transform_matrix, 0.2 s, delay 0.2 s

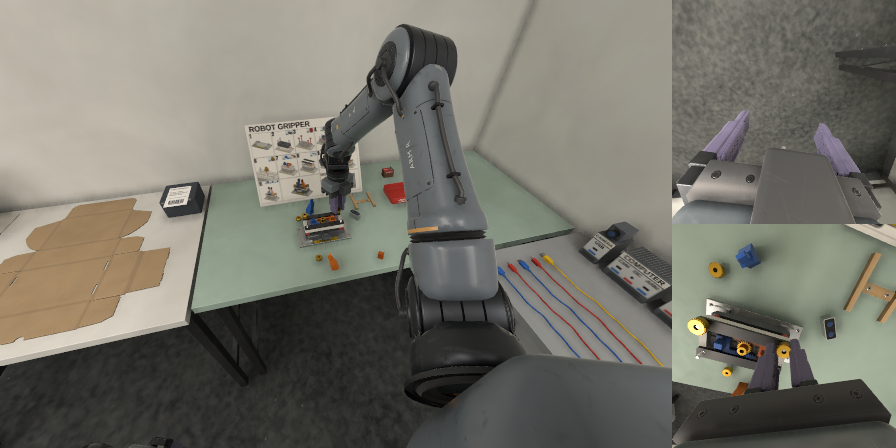R 233 -737 891, 0 0 -100, -67 -74 0, 20. L 488 -49 775, 0 0 -100, 0 -100 0, 94. Base. Head -84 44. Camera 169 -82 1447, 8 -72 -69, -99 -10 0
right matrix: 0.741 -0.671 -0.002 0.233 -0.671 -0.741 0.001 -0.737 -0.002 0.000 -1.000 0.891; gripper: 0.020
left matrix: 1.000 0.000 0.000 0.488 0.000 -1.000 -0.001 -0.049 0.000 0.001 -1.000 0.775; gripper: 0.094
base: 0.000 0.000 0.000
head: -1.466 0.766

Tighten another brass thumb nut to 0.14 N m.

right matrix: -0.067 -0.998 0.000 0.232 -0.998 0.067 0.001 -0.738 -0.001 0.000 -1.000 0.890; gripper: 0.000
left matrix: 1.000 0.000 0.000 0.488 0.000 -1.000 0.000 -0.049 0.000 0.000 -1.000 0.775
